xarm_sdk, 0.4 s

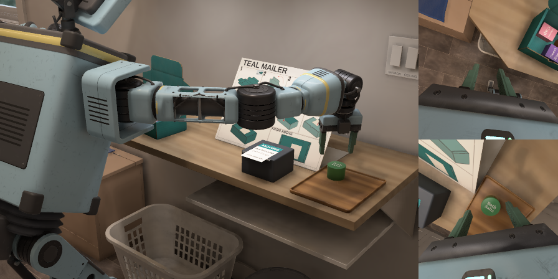R 506 -651 94, 11 10 -99, 63 -77 -1, 75. L 394 319 159, 35 0 -94, 0 -100 1, 41. Base. Camera -896 -1200 738, 75 54 -38, 58 -82 -2
right.set_servo_cartesian([505.8, -651.5, 93.5, -179.7, -8.3, 39.3])
right.set_gripper_position(579)
left.set_servo_cartesian([393.9, 318.6, 159.0, 179.7, -20.4, 0.1])
left.set_gripper_position(314)
base.move(0.0, 0.0, 0.0)

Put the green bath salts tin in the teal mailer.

right.set_servo_cartesian([508.1, -655.9, 71.4, -180.1, -8.2, 39.4])
left.set_servo_cartesian([393.7, 318.8, 158.8, 179.7, -20.4, 0.1])
base.move(-0.1, -0.1, 0.0)
